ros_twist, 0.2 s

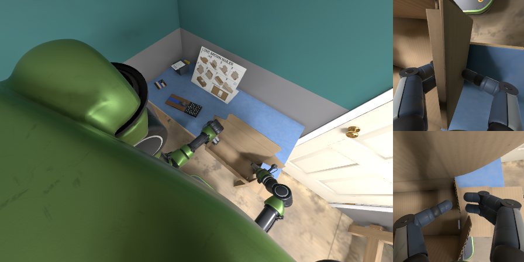R 440 -174 951, 55 4 -83, 0 -100 -5, 20, tips 0 -19 128, 12 17 130, -12 19 131. L 422 172 884, 3 -32 -95, 6 95 -32, 10, tips 0 14 128, 12 -13 130, -12 -13 130. Base. Camera 79 40 1778, 33 28 -90, 64 -77 0

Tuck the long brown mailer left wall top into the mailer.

right_twist: {linear: {x: 0.024, y: -0.139, z: 0.055}, angular: {x: -0.94, y: -0.20, z: 0.88}}
right_gripper: {position: 0.034}
right_thumb: {thumb_x: 0.000, thumb_y: -0.035, thumb_z: 0.007}
right_index: {index_x: 0.000, index_y: 0.042, index_z: 0.002}
right_middle: {middle_x: 0.000, middle_y: 0.032, middle_z: 0.001}
left_twist: {linear: {x: -0.009, y: -0.033, z: 0.194}, angular: {x: 0.38, y: -0.12, z: -0.11}}
left_gripper: {position: 0.022}
left_thumb: {thumb_x: 0.000, thumb_y: 0.049, thumb_z: 0.003}
left_index: {index_x: 0.000, index_y: -0.041, index_z: 0.002}
left_middle: {middle_x: 0.000, middle_y: -0.042, middle_z: 0.003}
cmd_vel: {linear: {x: 0.000, y: 0.000}, angular: {z: 0.00}}
